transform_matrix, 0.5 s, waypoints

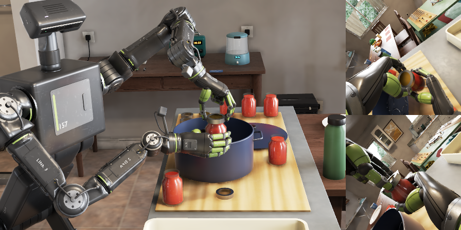R 468 266 1024, 15 98 -9, 99 -15 0, 50, tips 15 13 124, 21 78 125, 4 79 125, -12 81 121, -27 83 109. L 467 251 1087, -4 2 -100, -83 -56 3, 51, tips 15 -13 124, 24 -79 125, 6 -79 125, -10 -43 56, -22 -42 51. Base. Camera 1293 -1065 1634, -57 75 -33, 81 59 -5
right matrix: 0.011 0.988 0.152 0.468 0.087 -0.152 0.985 0.266 0.996 0.002 -0.088 1.024; gripper: 0.050; thumb: 0.015 0.013 0.124; index: 0.021 0.078 0.125; middle: 0.004 0.079 0.125; ring: -0.012 0.081 0.121; little: -0.027 0.083 0.109
left matrix: 0.561 -0.827 -0.042 0.467 -0.827 -0.562 0.016 0.251 -0.036 0.026 -0.999 1.087; gripper: 0.051; thumb: 0.015 -0.013 0.124; index: 0.024 -0.079 0.125; middle: 0.006 -0.079 0.125; ring: -0.010 -0.043 0.056; little: -0.022 -0.042 0.051
base: 0.000 0.000 0.000

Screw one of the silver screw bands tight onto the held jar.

right matrix: 0.018 0.988 0.153 0.467 0.092 -0.154 0.984 0.266 0.996 -0.004 -0.094 1.025; gripper: 0.036; thumb: 0.018 0.048 0.116; index: 0.021 0.059 0.122; middle: 0.004 0.066 0.122; ring: -0.012 0.074 0.120; little: -0.026 0.080 0.109
left matrix: -0.386 -0.921 -0.044 0.465 -0.922 0.386 0.008 0.249 0.009 0.043 -0.999 1.086; gripper: 0.036; thumb: 0.016 -0.038 0.119; index: 0.023 -0.067 0.124; middle: 0.006 -0.067 0.122; little: -0.021 -0.041 0.051
